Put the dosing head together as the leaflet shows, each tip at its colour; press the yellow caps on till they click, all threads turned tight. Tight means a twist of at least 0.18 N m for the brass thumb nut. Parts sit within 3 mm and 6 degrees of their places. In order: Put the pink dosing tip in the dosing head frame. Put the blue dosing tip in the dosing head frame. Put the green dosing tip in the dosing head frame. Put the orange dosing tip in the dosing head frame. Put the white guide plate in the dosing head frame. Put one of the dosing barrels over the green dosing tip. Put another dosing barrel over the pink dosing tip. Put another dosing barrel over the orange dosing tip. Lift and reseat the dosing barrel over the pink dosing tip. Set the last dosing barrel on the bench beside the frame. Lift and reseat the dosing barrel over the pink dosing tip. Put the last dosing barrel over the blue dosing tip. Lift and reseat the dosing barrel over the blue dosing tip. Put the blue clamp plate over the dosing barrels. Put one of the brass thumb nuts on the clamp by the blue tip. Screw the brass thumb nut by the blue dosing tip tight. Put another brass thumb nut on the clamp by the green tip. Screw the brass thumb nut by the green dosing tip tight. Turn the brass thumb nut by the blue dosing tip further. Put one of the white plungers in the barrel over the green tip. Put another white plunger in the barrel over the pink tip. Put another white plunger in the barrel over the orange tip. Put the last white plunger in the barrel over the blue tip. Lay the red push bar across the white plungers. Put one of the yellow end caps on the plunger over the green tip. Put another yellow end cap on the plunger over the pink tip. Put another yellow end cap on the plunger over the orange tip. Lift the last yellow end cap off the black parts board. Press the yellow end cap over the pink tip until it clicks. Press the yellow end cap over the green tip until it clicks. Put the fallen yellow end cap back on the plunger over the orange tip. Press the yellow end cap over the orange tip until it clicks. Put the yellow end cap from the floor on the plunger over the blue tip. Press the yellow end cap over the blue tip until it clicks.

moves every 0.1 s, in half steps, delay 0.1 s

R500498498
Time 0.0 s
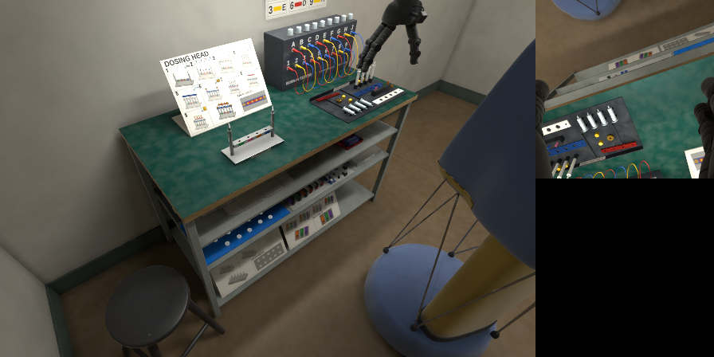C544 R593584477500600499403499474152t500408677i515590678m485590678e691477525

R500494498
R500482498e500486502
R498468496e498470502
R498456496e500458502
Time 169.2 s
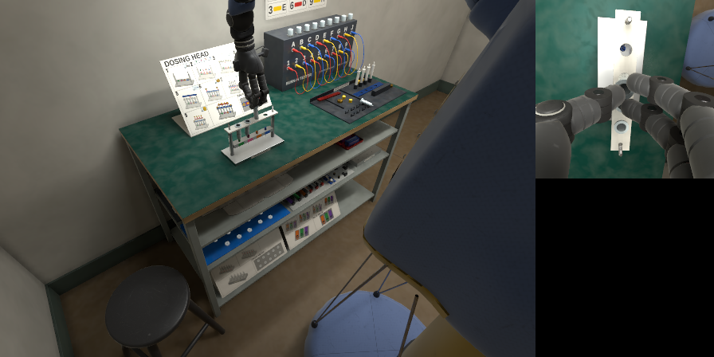C544 R486617474505600500562497422000t500489676i515511678m485507678e576481499

R508498494499500512500
R504498498t500504498i500496499m500497499
hold
hold
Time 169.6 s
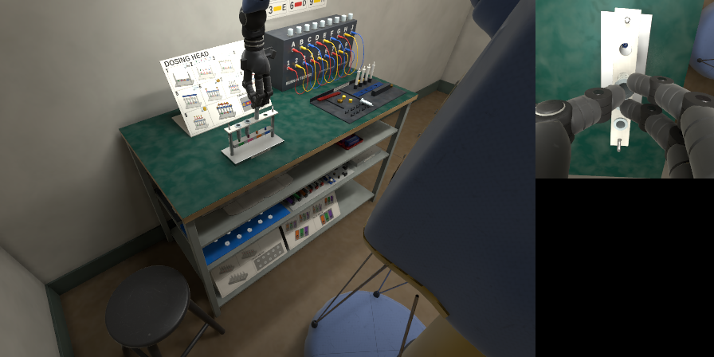C544 R487617474500600500562500422000t500489676i515512678m485506677e581481502

Rt500503499i500497499m500499500
hold
Rt500504498i500496498m500498499
R498498496504500498500t500508496i500493497m500495497
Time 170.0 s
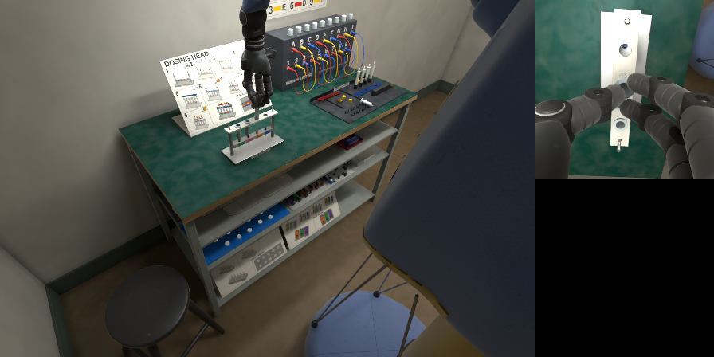C544 R487617474500600500562500422000t500489676i515511678m485506677e582481502

R496500494506500494500t500509496i500492497m500494497
R494500494506500494500
R494502494504500494500
R498512496
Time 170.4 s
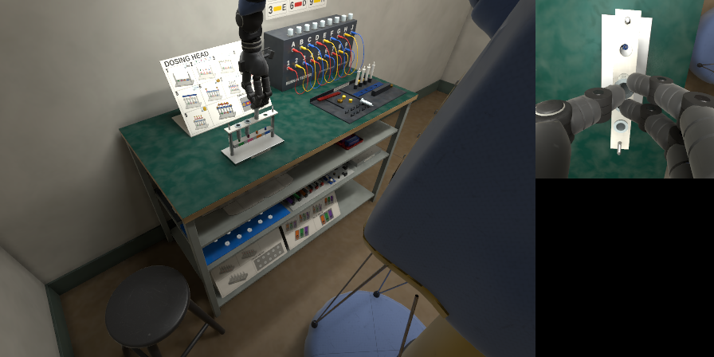C544 R486617473504600503562500422000t500489676i515511678m485505677e576480499

R500524498
R502530498
R502528496
R500520496502500500500
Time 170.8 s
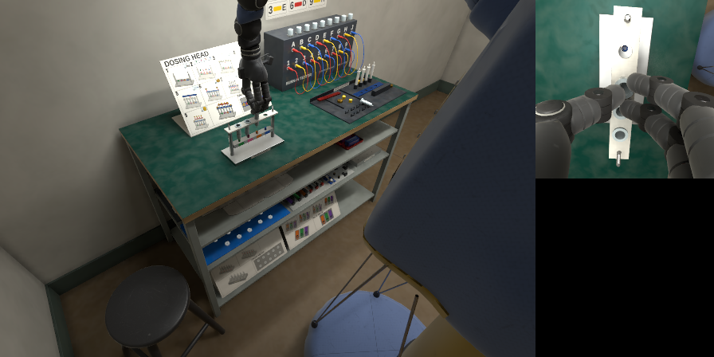C544 R486623473504600503562500422000t500489676i515511678m485505677e574484500

R500514496
R500510496
R500508498
R500506498
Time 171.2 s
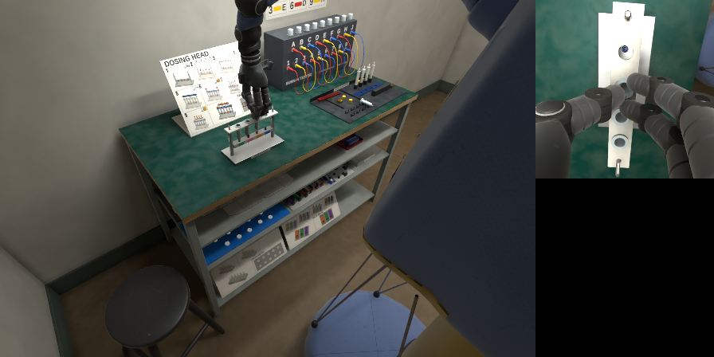C544 R486627473504600504562501422000t500489676i515511678m485505677e573486500

R500504498e496504500
Re496502498
hold
hold
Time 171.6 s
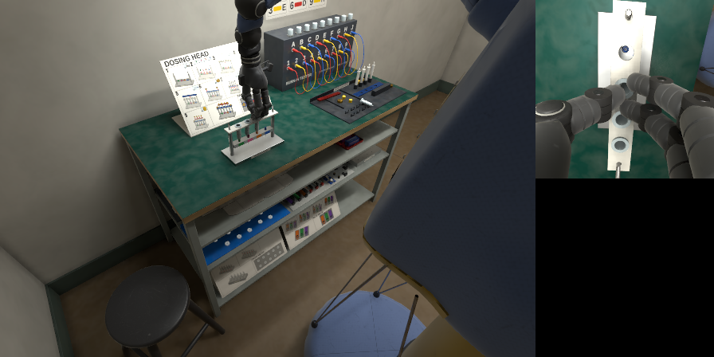C544 R486627473504600504562501422000t500489676i515511678m485505677e572486500

hold
Rt500508496i500493497m500496498
Rt500501498i500499498m500503499
R500494496t500494500i500504500m500510501
R500492496t500492501i500506500m500512501
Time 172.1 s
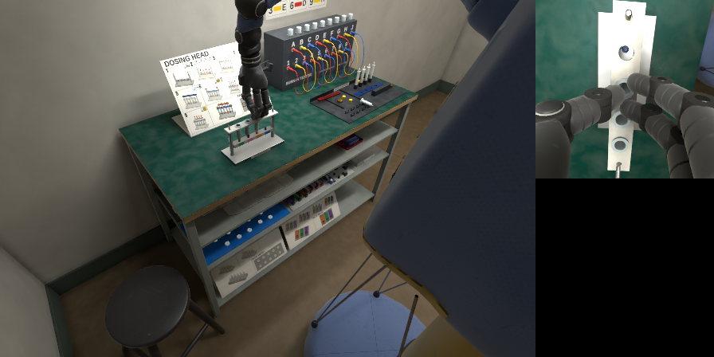C544 R486627473504600504562501422000t500488675i515512677m485508676e572486500

R500488498t500492502i500506501m500510502
R500482498t500496501
R500478496
R500476496
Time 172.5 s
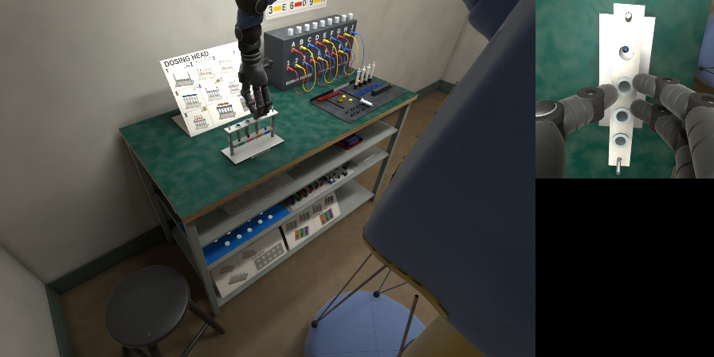C544 R486624473504600504562501422014t500481677i515517678m485518678e574484500

hold
hold
R500498498
hold
Ri500501500
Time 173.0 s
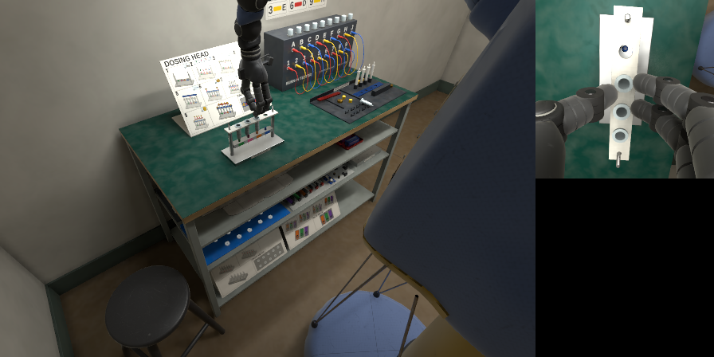C544 R486622473504600504562501422014t500481677i515518678m485518678e574483499

Rt500490504i500511503m500510503
Rt500466508i500534507m500534507
Rt500444504i500551504m500552504
Rt500439495i500560496m500560496
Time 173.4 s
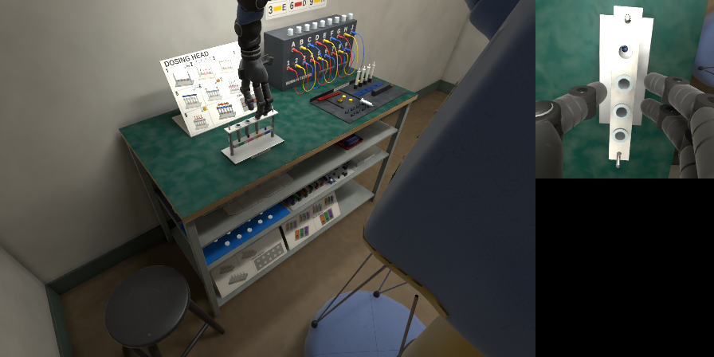C544 R486622473504600504562501422075t500450684i515548685m485547685e574483499

Ri500543493m500543493
Rt500479494
Rt500492497
Rt500497499
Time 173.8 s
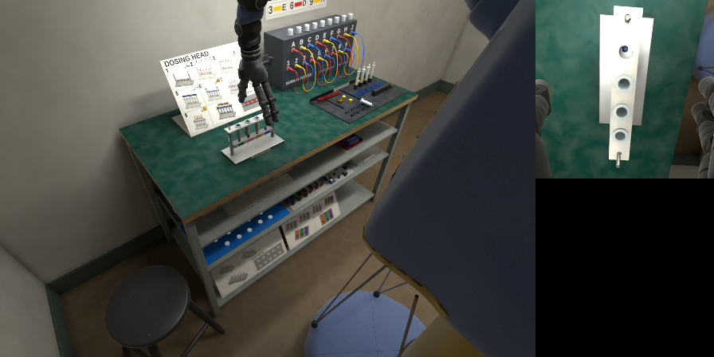C544 R486622473504600504562501422152t500408677i515590678m485590679e574483499

R498496496t500504500i500496500m500497500
R492486492498500502500t500513500i500488500m500489500
R487476487m500489500
R475470481496500504500t500511499i500490499m500490499
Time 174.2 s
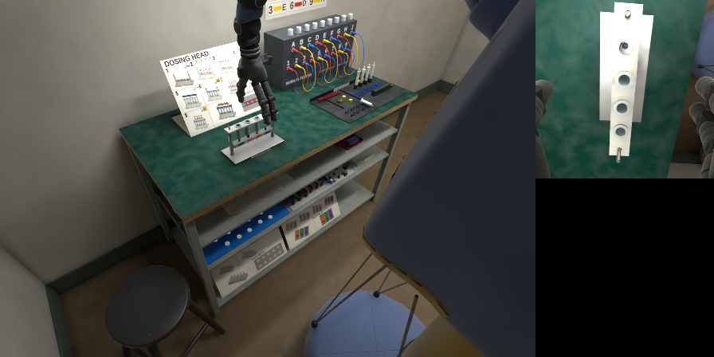C544 R484620472503600503562500422139t500419677i515579679m485580679e574482499

R465472472496500506500t500507499i500490499m500490499e494496496
R473490477496500506500t500507500i500489500m500489500e492502498
R485506485t500506500i500488500m500488500e490512501
R494508494t500507500i500487500m500488500
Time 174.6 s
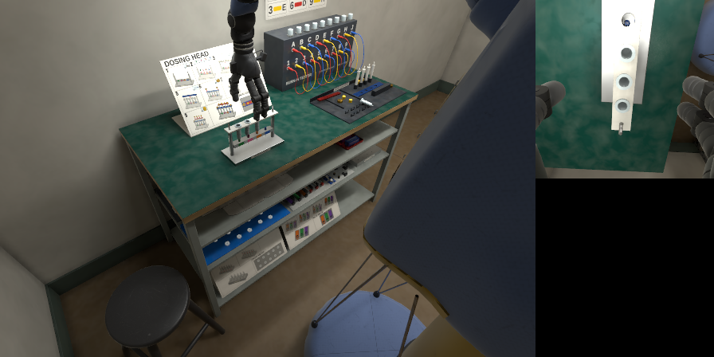C544 R479618468500600500562500422117t500427676i515567678m485567678e573482498

Rt500507500i500488500m500489500
Rt500508500i500488500m500488500
Rt500508500i500488500m500488500
Rt500509500i500488496m500488498
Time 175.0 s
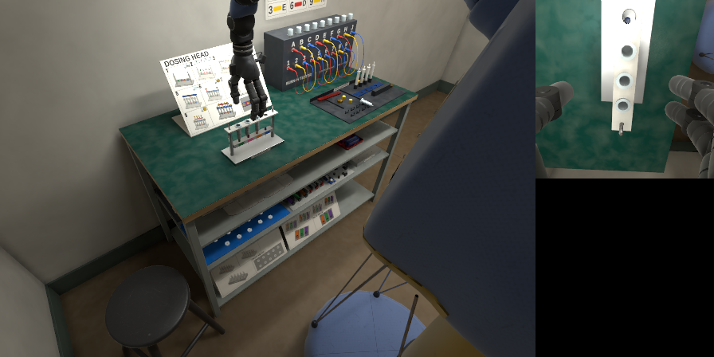C544 R479618468500600500562500422093t500437676i515552678m485553678e573483498

Rt500509500i500488490m500488492
Rt500510500i500487483m500488486
Rt500509500i500488486m500488484
Rt500512493i500489492m500489489
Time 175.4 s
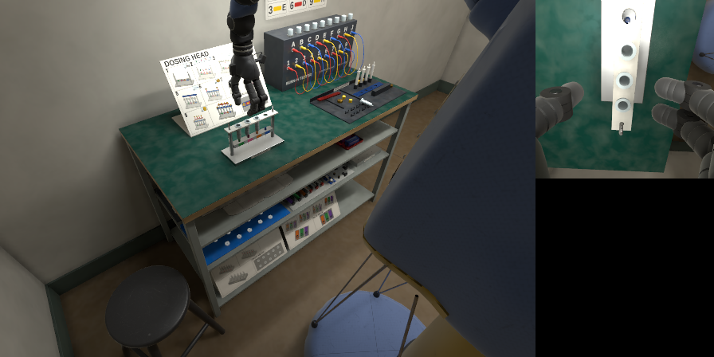C544 R479618468500600500562500422065t500448676i515535662m485536665e573483498

Rt500512488i500490497m500490495
Rt500512485i500489500m500490499
Rt500512488i500495500m500494500
Rt500509493i500495500m500495500
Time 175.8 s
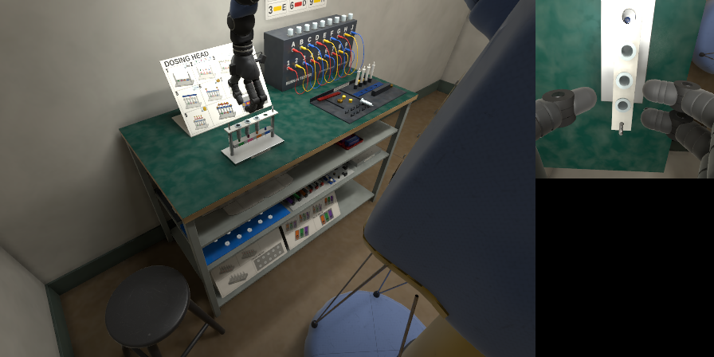C544 R479618468500600500562500422037t500464661i515523660m485525660e573483498

Rt500507498m500495500
Rt500505500m500496500
Rt500505500
Rt500504500m500499500
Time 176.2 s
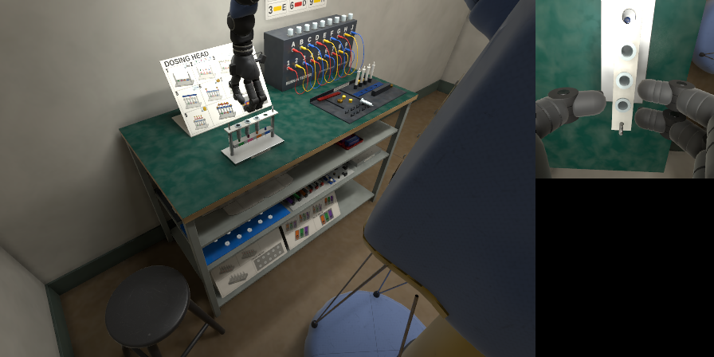C544 R479618468500600500562500422026t500472659i515521660m485520660e573483498

Rt500507497i500495498m500496498
R500510498t500502500i500499500m500499500
R500532496t500508496i500493497m500494497
R500548496t500501501i500502501m500502501
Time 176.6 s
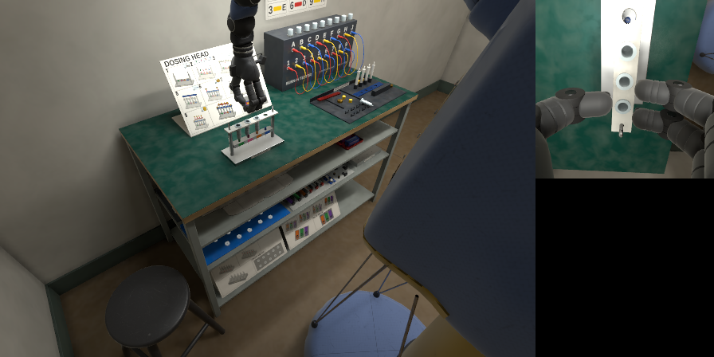C544 R479621468500600500562500422018t500478657i515518659m485518659e572485499

R500550498
R500540498
R500528496
R500518496
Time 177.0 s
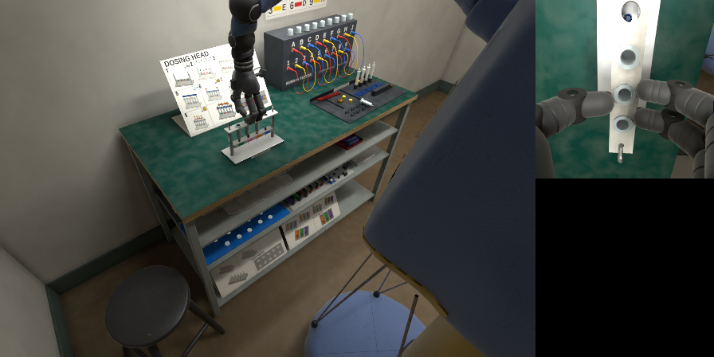C544 R478631468500600500562500422019t500478658i515520660m485520660e569491501

R500510496e494508500
R500504498
hold
hold
Rt500501500i500499500m500499500
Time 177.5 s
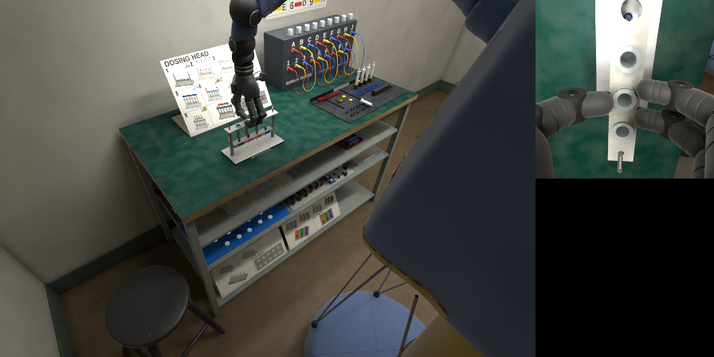C544 R478633468500600500562500422019t500478658i515520660m485520660e568492501

Rt500505500i500495500m500495500
R500498496
Ri500495500m500495500
Rt500499500i500495500m500495500
Ri500499500m500495500
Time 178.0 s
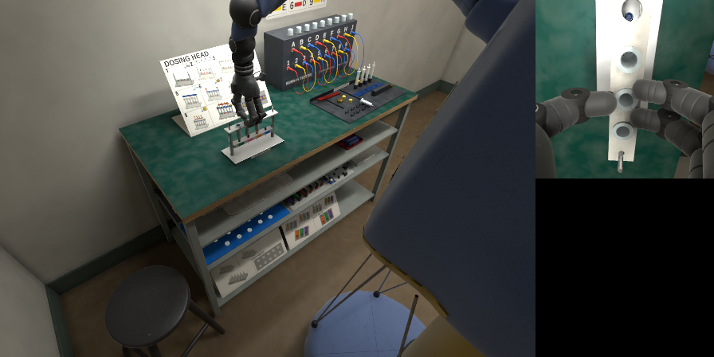C544 R478633468500600500562500422012t500481659i515516660m485515660e568492500

Rt500500499m500500499
Rt500503499i500499499m500500499
Rt500504498i500498499m500500499
hold
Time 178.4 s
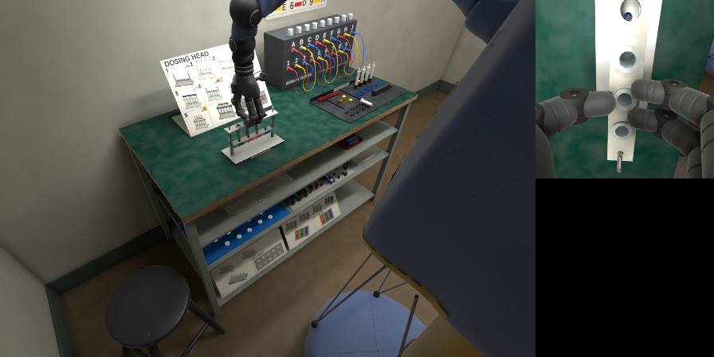C544 R478633468500600500562500422011t500480658i515515660m485514660e568492501

Rt500504499i500497499m500498500
hold
hold
Rt500504498i500496498
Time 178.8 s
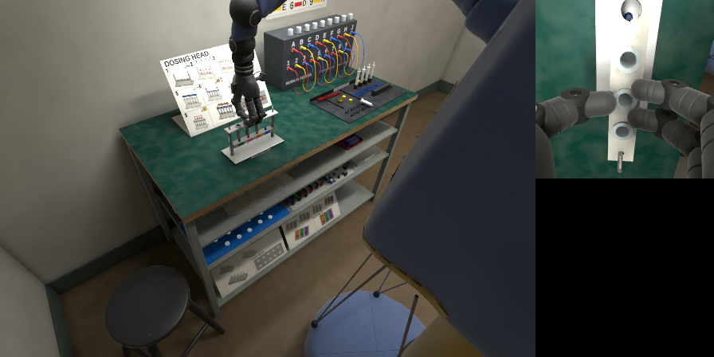C544 R478633468500600500562500422011t500481659i515515660m485514660e568492500

hold
R500494498m500498499
R500490498
R500482496
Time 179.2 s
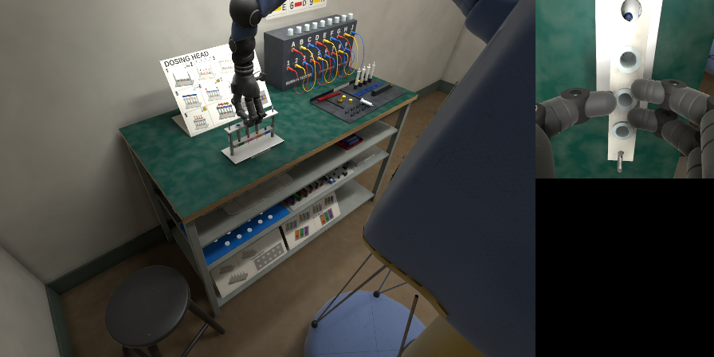C544 R478632468500600500562500422011t500481659i515515660m485513660e568491500

R500472496
R500464496
R500460496
R500456496
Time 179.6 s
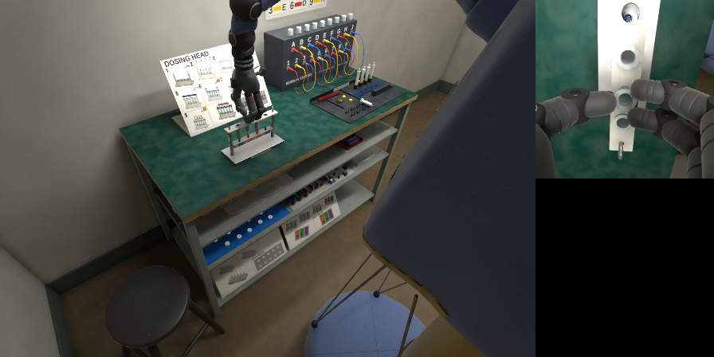C544 R478626468500600500562500422011t500481659i515515660m485514660e571487500

R500456498e508476492
R500460498i500497498
R500470496
R498482498
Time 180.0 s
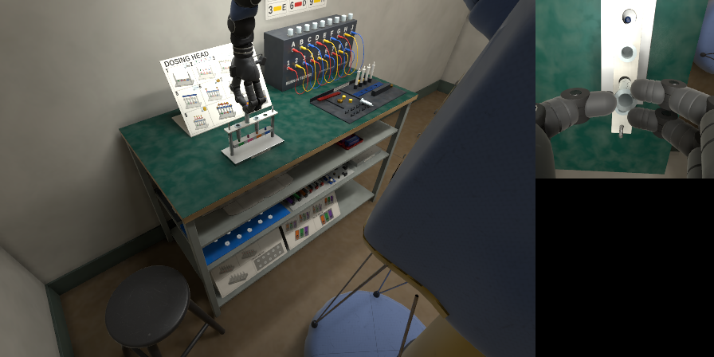C544 R479618468500600500562500422011t500481659i515515660m485514660e573482498

R500490496
R507494488
R515496479
R526496463
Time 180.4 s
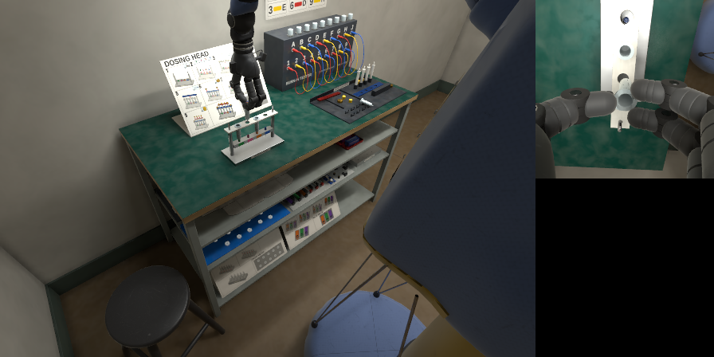C544 R480616466500600500562500422011t500481659i515515660m485514660e574481498

R537498452
R539498448e508494500
R532498456
R524498467
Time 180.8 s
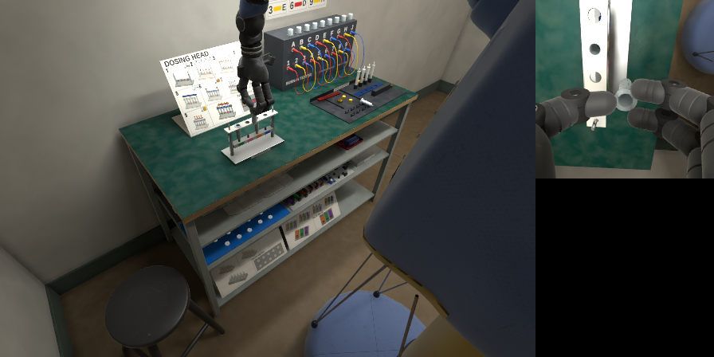C544 R487616457500600500562501422011t500481659i515515660m485514660e576480498

R513498481
hold
hold
R494498504
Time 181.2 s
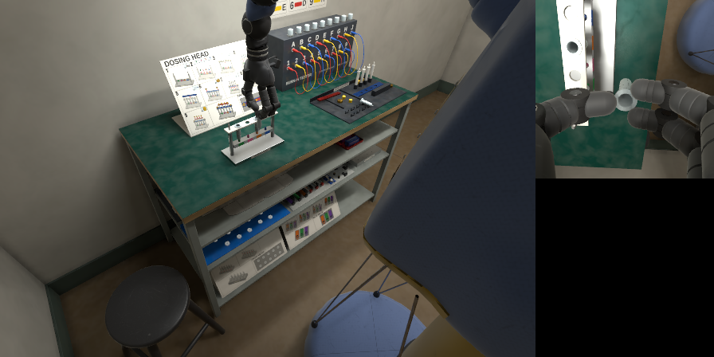C544 R490616454500600500562500422011t500481659i515515660m485514660e576480499

R487498513
R477498527502500498500
R468498538504500496500
R462498542506500498500e475502487
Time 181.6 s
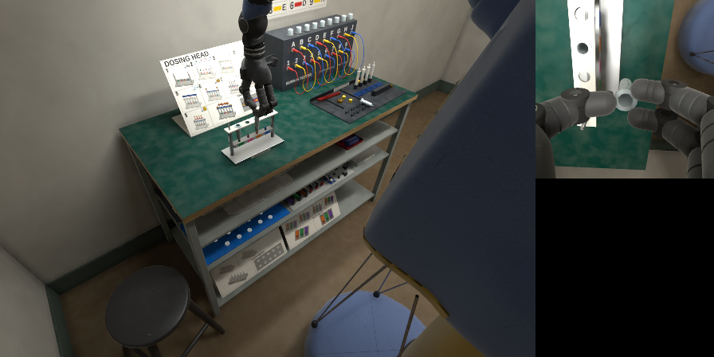C544 R486616458501600501562500422011t500481659i515515660m485514660e574481498

R462500542506500498500e475502487
R472498531e482504491
R483498517e490504495
Re494504498
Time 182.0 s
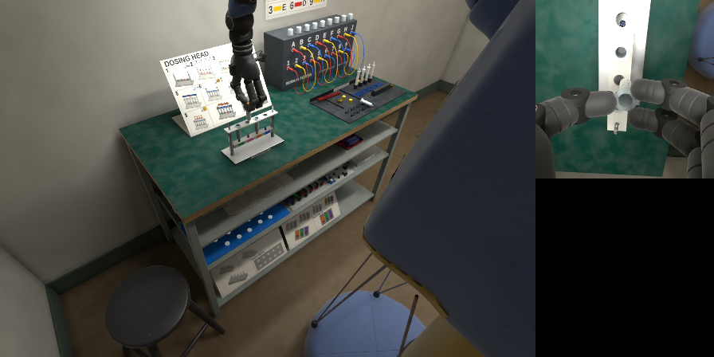C544 R479617467503600503562501422011t500481659i515515660m485514660e570480495

hold
hold
hold
hold
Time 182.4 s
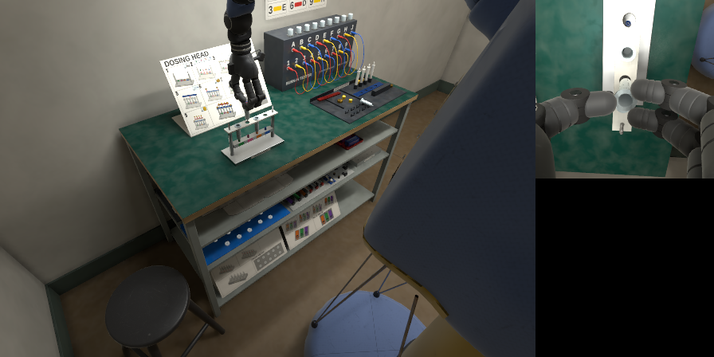C544 R478616467502600504562502422011t500481659i515515660m485514660e570480495

R498502496
R498508496
R500512498
R500510498
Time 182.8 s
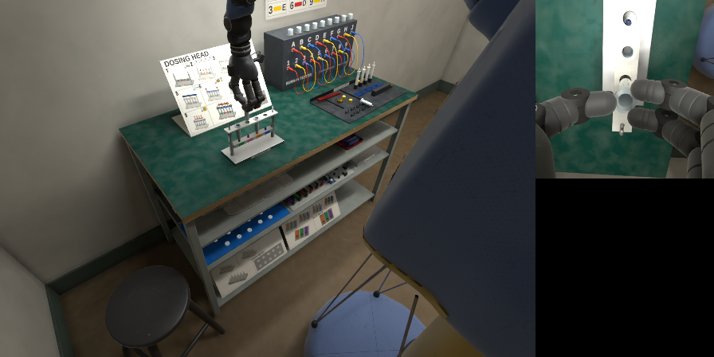C544 R478618467502600504562502422011t500481659i515515660m485514660e569482495

R500508498
R500508496
R502508496
R500510498
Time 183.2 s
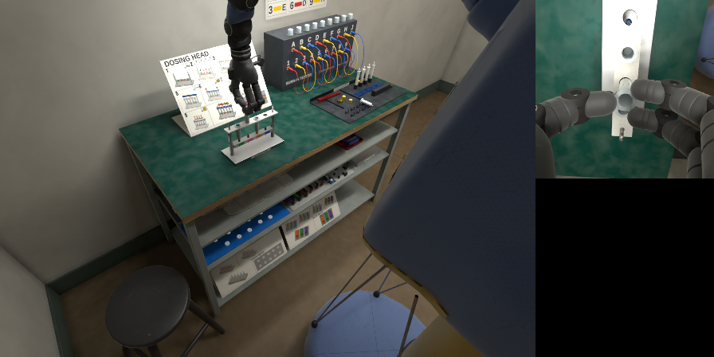C544 R478621467502600504562502422011t500481659i515515660m485514660e569483496

R500516498
R502526496i500497499
R500528496i500498499
R500526496
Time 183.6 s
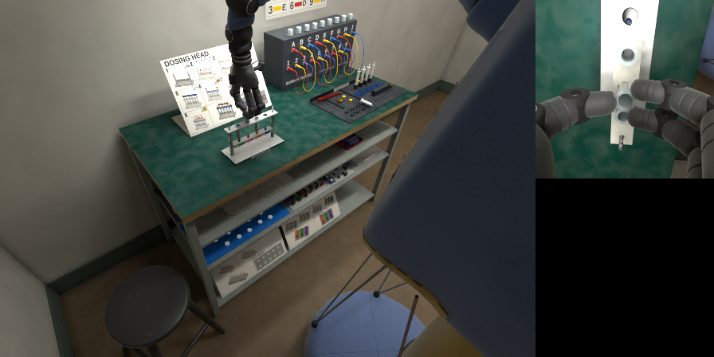C544 R478626467502600504562502422011t500481659i515515660m485514660e567487497

R500522496
R500518498
R500512498
hold
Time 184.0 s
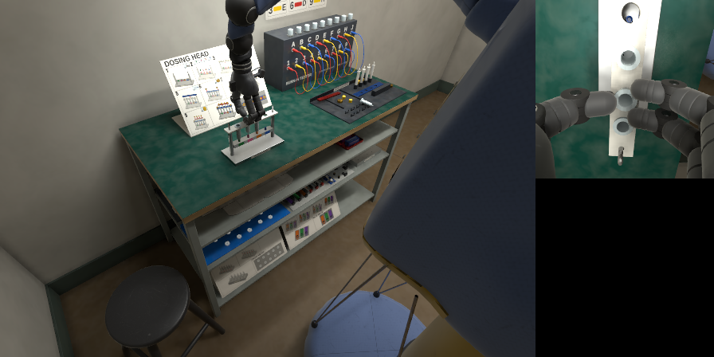C544 R478631468502600504562502422011t500481659i515515660m485514660e566490498

R500498496
hold
hold
hold
R500500496
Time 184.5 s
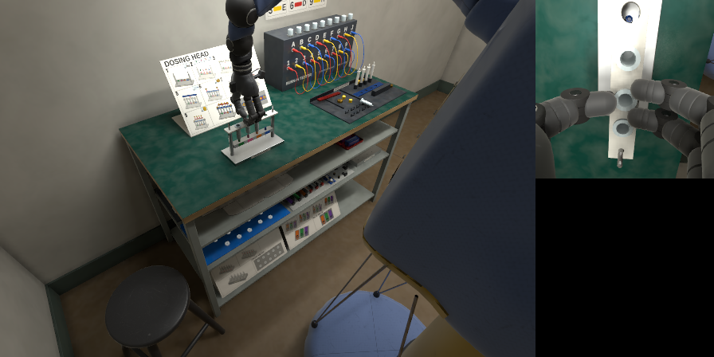C544 R478631467502600504562502422011t500481659i515515660m485514660e566490498

hold
R500502498
Ri500497499m500497498e498500500
R500500496m500498498
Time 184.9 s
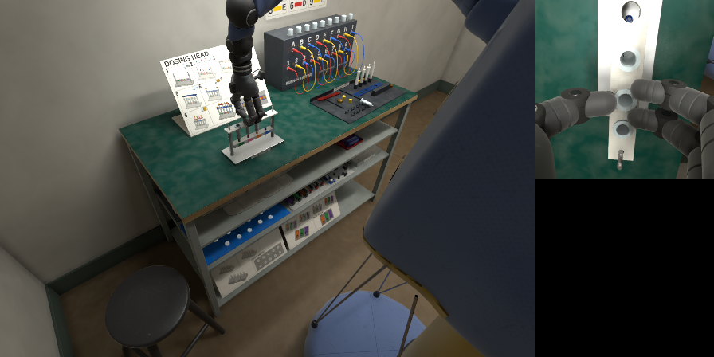C544 R478632468502600504562502422011t500481659i515515660m485514660e565490498

R500500496
R502504498i500498499
R500496498i500497499m500497499
hold
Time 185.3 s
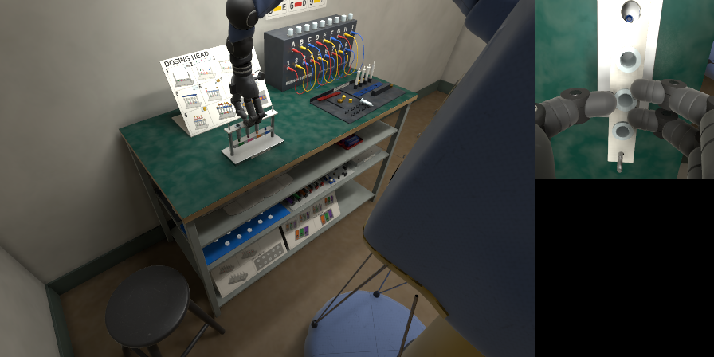C544 R478632468502600504562502422011t500481659i515515660m485514660e565490498

hold
hold
hold
hold
